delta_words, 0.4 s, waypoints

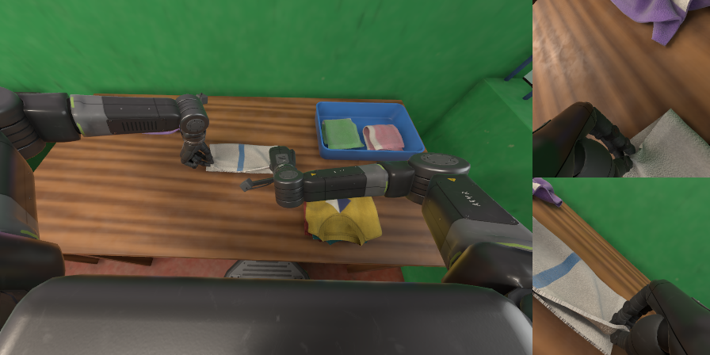R 32 535 358, 1 94 34, -8 -34 94, 0, tips 14 41 125, 24 50 125, 6 51 126, -10 43 56, -22 42 51. L -202 536 374, 38 92 -2, 92 -38 -6, 0, tips 14 -37 124, 24 -48 125, 6 -47 126, -10 -43 56, -22 -42 51. Base. Camera 567, 0 87 50, 100 0 0

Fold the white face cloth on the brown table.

R right 0 tipnear 1t505537480i493482492m498482489r500500500l501499501 L left 3 up 3 tipaway 0t506467484i494517492m498516489r500500500l501502501
